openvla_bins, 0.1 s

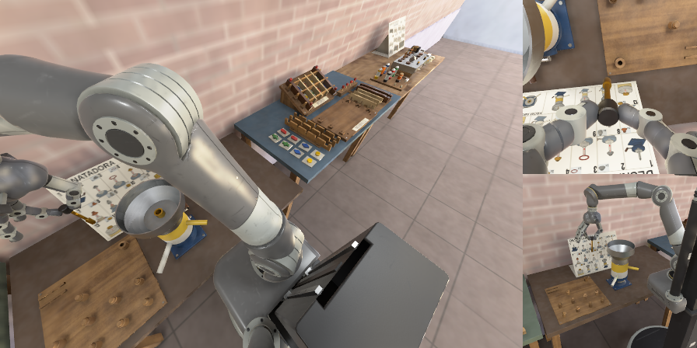R -539 91 471, -4 61 79, -84 41 -36, 16, tips 0 -23 175, 30 95 176, 0 17 177, -30 95 176. Base. Camera 793, 0 -59 -80

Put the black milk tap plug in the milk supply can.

141 118 119 128 128 128 3 128 128 128 128 128 128 128 128 128 128 128 128 128 128 128
